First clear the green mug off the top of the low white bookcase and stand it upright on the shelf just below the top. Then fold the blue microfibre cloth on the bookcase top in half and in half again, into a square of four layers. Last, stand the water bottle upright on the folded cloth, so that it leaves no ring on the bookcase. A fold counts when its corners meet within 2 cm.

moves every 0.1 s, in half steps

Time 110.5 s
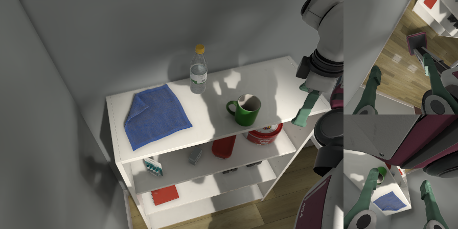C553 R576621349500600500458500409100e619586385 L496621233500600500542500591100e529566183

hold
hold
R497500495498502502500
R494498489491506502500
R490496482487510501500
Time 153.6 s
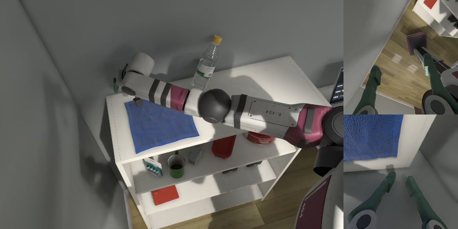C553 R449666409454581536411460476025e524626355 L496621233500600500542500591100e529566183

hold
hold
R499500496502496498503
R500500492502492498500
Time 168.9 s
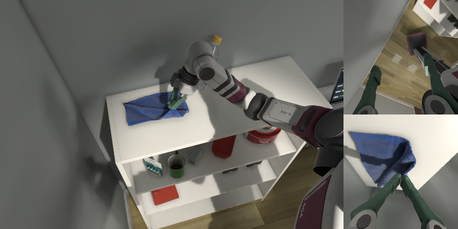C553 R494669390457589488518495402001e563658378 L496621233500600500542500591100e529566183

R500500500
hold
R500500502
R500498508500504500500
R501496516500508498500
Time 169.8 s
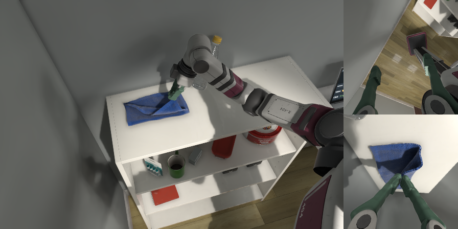C553 R494668399459591495502495400001e562655380 L496621233500600500542500591100e529566183

R503506556504530491500
R503512554504532489500
R504518550505532487500
R503522544507530485500
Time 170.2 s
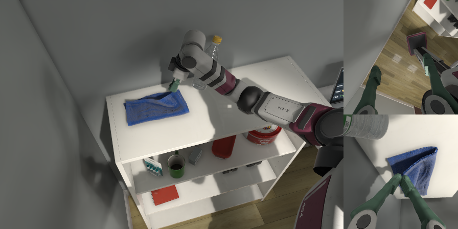C553 R495671413469595507475499403000e557651380 L496621233500600500542500591100e529566183

R502526539509530486500
R503528537509528486500
R504528531509524487500
R503528525510522490500
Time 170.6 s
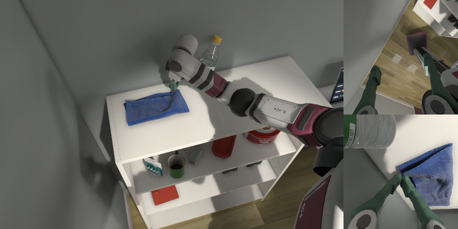C553 R496676419480597516459506409000e551650376 L496621233500600500542500591100e529566183

R502520519509516494500
R501512513507510497500
R501506506
hold
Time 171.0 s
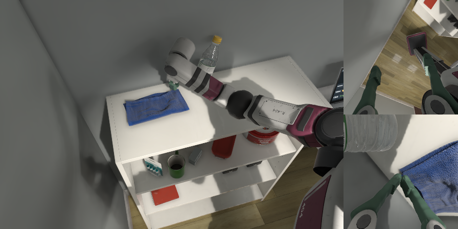C553 R496679423485596522451512413000e548650374 L496621233500600500542500591100e529566183

hold
hold
R500500500500500500515
hold
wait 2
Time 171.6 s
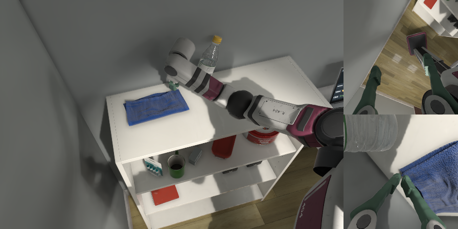C553 R496679423484596522451512413007e548650374 L496621233500600500542500591100e529566183

hold
hold
R500500500500500500510
hold
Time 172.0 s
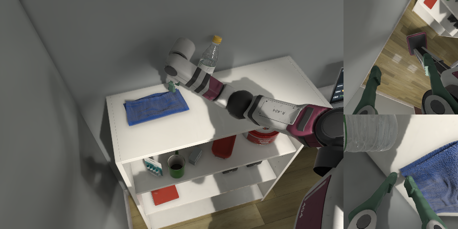C553 R496679423484596522451512413023e548650374 L496621233500600500542500591100e529566183

hold
hold
hold
R500492500
R500484502502500500500
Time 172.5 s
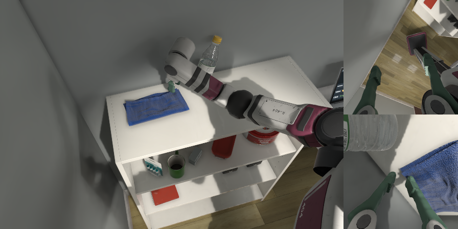C553 R496678423484596522451512413025e548650374 L496621233500600500542500591100e529566183

R497470505504502501500
R496458507504502501500
R496454507506502501500
R496456507
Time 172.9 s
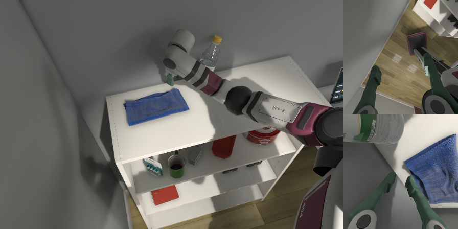C553 R495670424484595526450515415025e547646375 L496621233500600500542500591100e529566183

R497466505504500499500
R498480502
R500492500
hold
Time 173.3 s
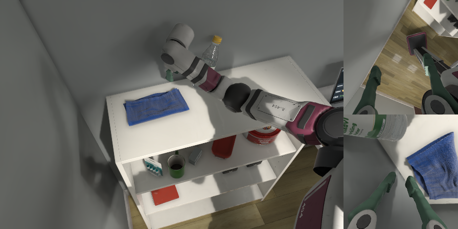C553 R495666425485595527450516415025e545643376 L496621233500600500542500591100e529566183

hold
hold
R500500500502504502503
R500500498502506502507
R499500494503510505500
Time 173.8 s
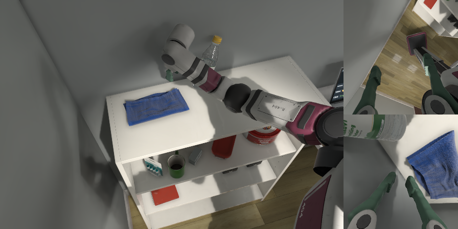C553 R495666425484595528448516416025e545644375 L496621233500600500542500591100e529566183

R500502492503516507510
R502502490505522507500
R504502491506526509508
R504502491506528511500
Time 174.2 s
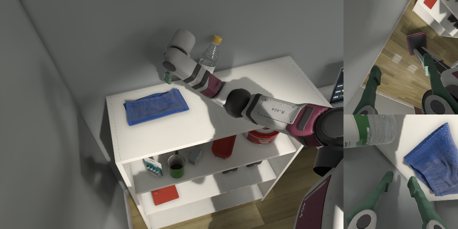C553 R495666423483592535435516426039e546648374 L496621233500600500542500591100e529566183

R502502488506528511500
R504504489506528511500
R504504489505528513500
R507504487505528513500
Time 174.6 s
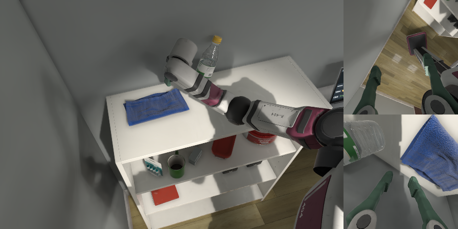C553 R496667420483589542419512442039e547654370 L496621233500600500542500591100e529566183

R509504487505528513500
R511506488505526513500
R509508487505526513500
R509510487504522511500
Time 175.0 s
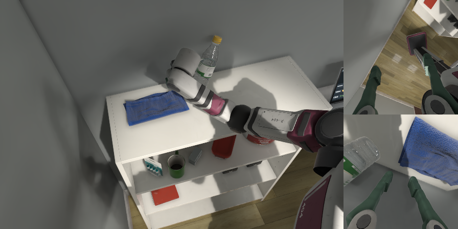C553 R498668417483585550408504461039e548659366 L496621233500600500542500591100e529566183

R508508489502518509500
R506506493501512506500
R503504496501508504500
hold
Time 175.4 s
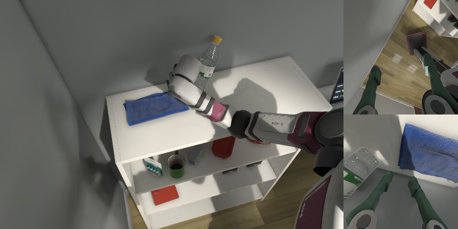C553 R499669416484584552405500470039e549662364 L496621233500600500542500591100e529566183

hold
hold
R500504498
R503512495
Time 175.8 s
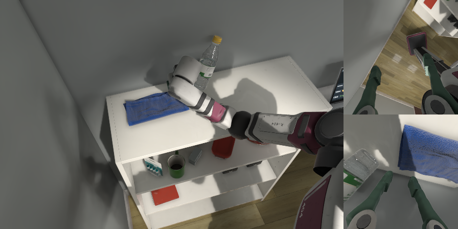C553 R499670415484584553404500471039e549662364 L496621233500600500542500591100e529566183

R504524491
R504530489
R504536489
R504536489
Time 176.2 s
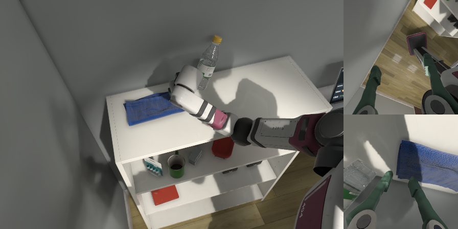C553 R500677413484583553404500471039e551667361 L496621233500600500542500591100e529566183

R504530493
R501522496
R500514500
R500508500498500500492
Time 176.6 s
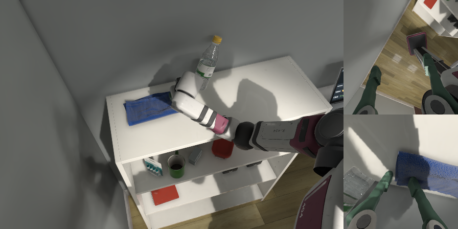C553 R501681412484583553404500471039e553669358 L496621233500600500542500591100e529566183

R496506499
R492504498500500498482
R488504498
R486504497500500500477
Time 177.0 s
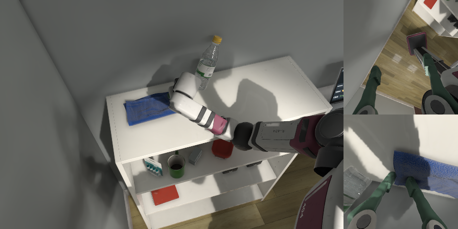C553 R499681412484583553404500471022e552669358 L496621233500600500542500591100e529566183

R488504498
R490504498498500500491
R493502496498500498495
R491502496
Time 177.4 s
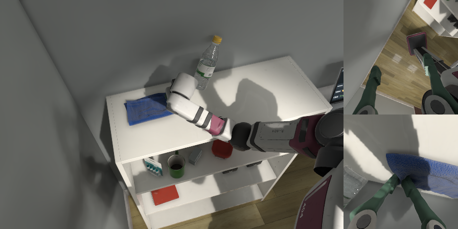C553 R497682411484584552404500471006e550668357 L496621233500600500542500591100e529566183

R492502498500500500500
hold
hold
R500502502500500500490
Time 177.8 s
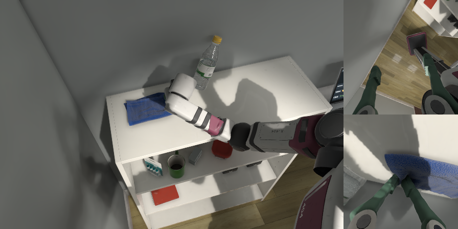C553 R496682411484584552404500471005e549668357 L496621233500600500542500591100e529566183

hold
hold
hold
hold
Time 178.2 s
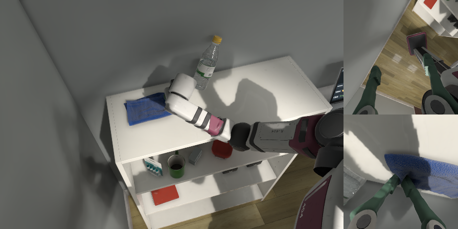C553 R496682411484584552404500471004e549668357 L496621233500600500542500591100e529566183

hold
hold
R498492500500500498500
R496482499501500494500
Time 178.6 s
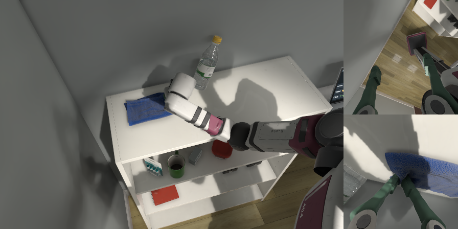C553 R496681411485584552404501471004e549667357 L496621233500600500542500591100e529566183

R488468498504500491500
R483456494505500487500
R479450492505500485500
R479450492505500485500
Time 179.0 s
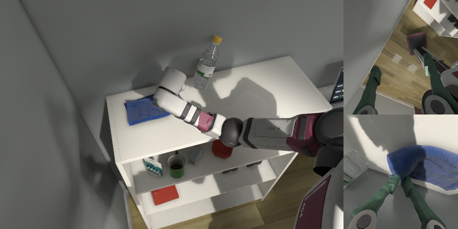C553 R492671409493583555405512471004e541660356 L496621233500600500542500591100e529566183

R483462494504500489500
R488478498502500492500
R496490499
hold
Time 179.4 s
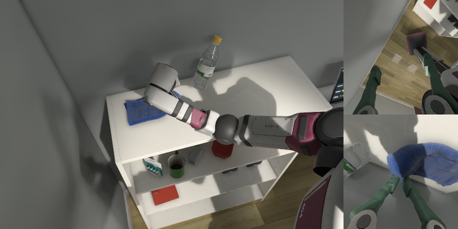C553 R490667409498583556406517471004e536654355 L496621233500600500542500591100e529566183

hold
hold
hold
R494494499502500498500
R488488498503500496500
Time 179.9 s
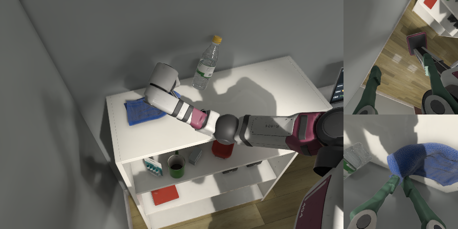C553 R490667409498583556406517471004e536654355 L496621233500600500542500591100e529566183

R479480494501500494500
R468474489501500494500
R456472487
R448474483500498498500
